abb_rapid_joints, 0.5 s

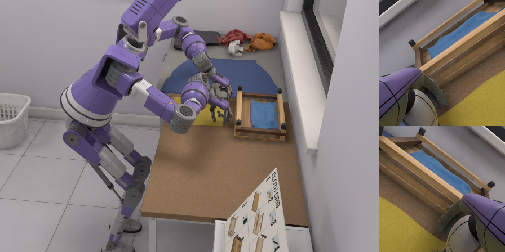R joints 96 26 -82 116 30 -93 83, 493 1 24, 2 0 -100, 100 2 2, 33, tips 15 23 125, 24 71 126, 6 71 125, -10 40 66. L joints 111 64 -100 127 37 -66 79, 489 203 24, 2 0 -100, -100 -2 -2, 33, tips 15 -23 124, 24 -71 126, 6 -71 125, -10 -40 66. Torso joints 372. Base. Camera 502 -1955 1209, -7 84 -53, 99 10 3
T_ROB_R: MoveAbsJ [95.7,25.6,-82.1,116.0,30.2,-93.1,83.1], vmax, fine, tool0;
T_ROB_R: g_MoveTo 32.7;
T_ROB_R: Set_thumb [15.0,23.1,124.8];
T_ROB_R: Set_index [23.6,71.0,125.7];
T_ROB_R: Set_middle [6.1,70.7,125.4];
T_ROB_R: Set_ring [-9.9,40.3,66.1];
T_ROB_L: MoveAbsJ [111.4,63.8,-100.0,127.2,37.2,-65.9,78.8], vmax, fine, tool0;
T_ROB_L: g_MoveTo 33.4;
T_ROB_L: Set_thumb [15.2,-22.7,124.1];
T_ROB_L: Set_index [23.6,-71.2,125.7];
T_ROB_L: Set_middle [6.2,-71.1,125.1];
T_ROB_L: Set_ring [-10.2,-40.2,66.1];
Set_torso [371.9];
Set_base [0.0,0.0,0.0];

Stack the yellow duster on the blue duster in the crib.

T_ROB_R: MoveAbsJ [94.5,25.7,-82.9,115.4,28.7,-92.1,83.3], vmax, fine, tool0;
T_ROB_R: g_MoveTo 33.2;
T_ROB_R: Set_thumb [15.1,22.8,124.8];
T_ROB_R: Set_index [23.6,71.2,125.7];
T_ROB_R: Set_middle [6.1,70.9,125.5];
T_ROB_R: Set_ring [-9.9,40.1,65.4];
T_ROB_L: MoveAbsJ [109.8,63.3,-100.5,126.7,35.1,-65.5,79.5], vmax, fine, tool0;
T_ROB_L: g_MoveTo 33.1;
T_ROB_L: Set_thumb [15.3,-22.4,124.2];
T_ROB_L: Set_index [23.6,-70.6,125.5];
T_ROB_L: Set_middle [6.2,-71.0,125.6];
T_ROB_L: Set_ring [-10.2,-40.2,66.3];
Set_base [-0.1,-0.2,0.0];
